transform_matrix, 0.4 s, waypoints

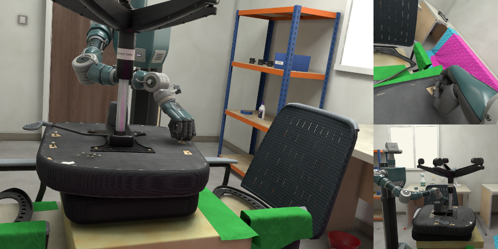R 375 408 819, 2 8 -100, 17 98 9, 0, tips 16 35 106, 20 54 108, 6 45 76, -10 41 68, -21 40 61. Camera 1526 889 1144, -91 -37 -21, -40 91 11
matrix: -0.985 0.171 0.020 0.375 0.173 0.981 0.084 0.408 -0.006 0.086 -0.996 0.819; gripper: 0.000; thumb: 0.016 0.035 0.106; index: 0.020 0.054 0.108; middle: 0.006 0.045 0.076; ring: -0.010 0.041 0.068; little: -0.021 0.040 0.061

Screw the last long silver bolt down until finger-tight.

matrix: -0.985 0.170 0.021 0.373 0.171 0.982 0.085 0.408 -0.006 0.087 -0.996 0.819; gripper: 0.004; thumb: 0.019 0.032 0.106; index: 0.018 0.059 0.108; little: -0.021 0.040 0.060
